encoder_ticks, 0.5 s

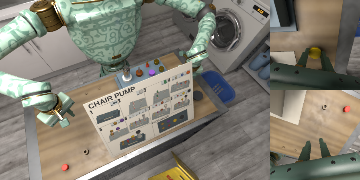R joints 105 61 -95 109 129 -110 49, 460 -310 154, 0 0 -100, 55 -83 0, 27. L joints 65 55 -66 109 109 -113 -108, 453 280 35, 0 0 -100, 26 97 0, 35. Torso joints 320. Base. Camera 754 -124 729, -45 17 -87, 40 92 -3
3246,2744,963,3283,3519,800,2605,27,2786,2672,1299,3285,3283,765,816,35,320,0,0,2048

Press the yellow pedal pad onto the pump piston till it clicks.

3246,2744,963,3283,3519,800,2605,27,2953,2698,1263,3355,3459,667,1096,26,320,0,0,2048
